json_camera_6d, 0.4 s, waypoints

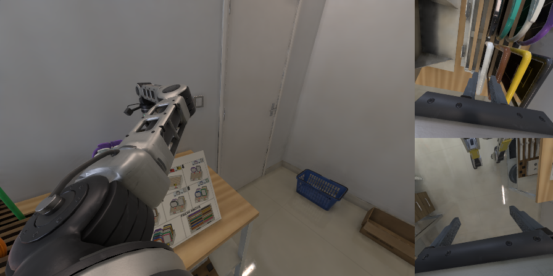R 295 152 49, 0 91 42, -57 -35 74, 110. L -259 -10 666, 0 91 42, -54 -35 76, 26. Base. Head 55 25. Camera 563, 0 -91 -42
{"right": {"position": [0.295, 0.152, 0.049], "rotation": [-0.820, 0.242, -0.519, -0.572, -0.348, 0.742], "gripper": 0.110}, "left": {"position": [-0.259, -0.010, 0.666], "rotation": [-0.842, 0.227, -0.489, -0.539, -0.354, 0.764], "gripper": 0.026}, "base": [0.000, 0.000, 0.000], "head": [0.961, 0.436]}

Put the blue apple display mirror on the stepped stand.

{"right": {"position": [0.295, 0.152, 0.049], "rotation": [-0.820, 0.242, -0.519, -0.572, -0.348, 0.742], "gripper": 0.110}, "left": {"position": [-0.306, -0.011, 0.631], "rotation": [-0.842, 0.228, -0.490, -0.540, -0.351, 0.765], "gripper": 0.026}, "base": [0.000, 0.000, 0.000], "head": [0.960, 0.436]}
